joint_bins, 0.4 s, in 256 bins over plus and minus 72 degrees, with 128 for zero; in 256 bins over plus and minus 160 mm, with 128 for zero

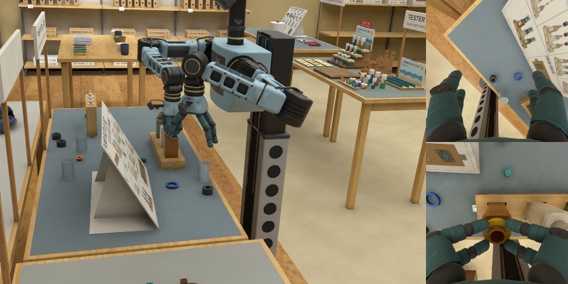R joints 92 2 -96 107 -91 84 14, 301 80 117, 1 -1 -100, 1 -100 1, 21, tips 19 -18 109, 19 18 109, -19 19 108, -19 -19 108. L joints 115 107 -94 131 -82 110 -11, 295 410 229, 0 0 -100, 80 -59 0, 112, tips 19 66 131, 19 -66 131, -19 -66 131, -19 66 131. Torso joints 679. Base. Camera 593 1729 728, -25 -90 -35, -97 25 5

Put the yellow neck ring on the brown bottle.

128 128 127 128 127 128 128 38 128 128 128 128 128 128 128 128 128 128 128 128 128 128 128 128 128 128 128 255 128 128 128 128 128 128 128 128 128 128 128 128 128 128 128 128
